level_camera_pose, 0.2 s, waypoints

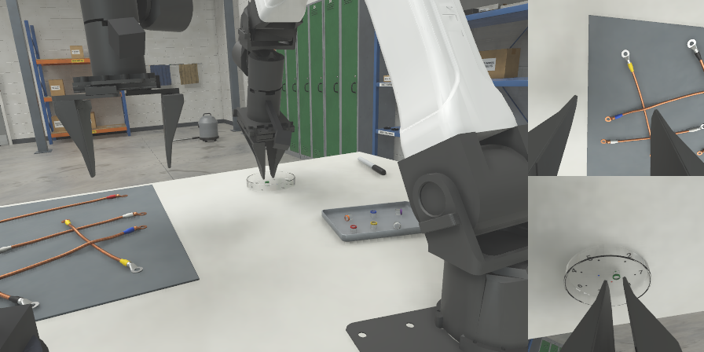R -2 162 642, -11 93 34, -94 1 -34, 15. L -148 78 388, 1 100 -1, -96 1 -29, 75. Camera 1042, -1 26 97, 100 6 0
R500541410489593534406501466015 L463520347501600499404501471075

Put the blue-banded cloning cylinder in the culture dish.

R504537405489593534405500469015
